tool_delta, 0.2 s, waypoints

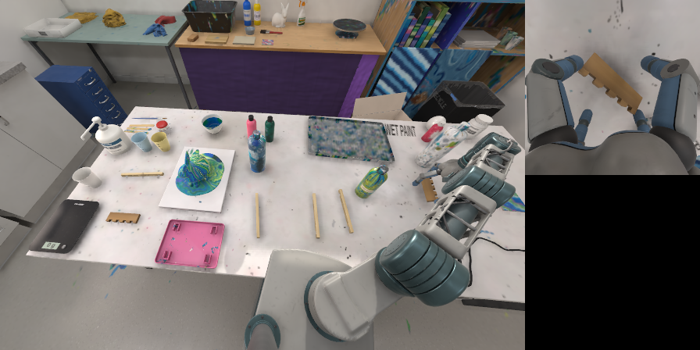R 759 719 423, 0 100 0, 24 0 97, 127, tips 0 -73 157, 72 0 157, 0 73 157, -72 0 157. Base. Head 17 56. Camera 776, 0 83 56, 100 0 0

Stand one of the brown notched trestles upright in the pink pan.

R500500494500500500485t500502500i500500500m500497500r500500500
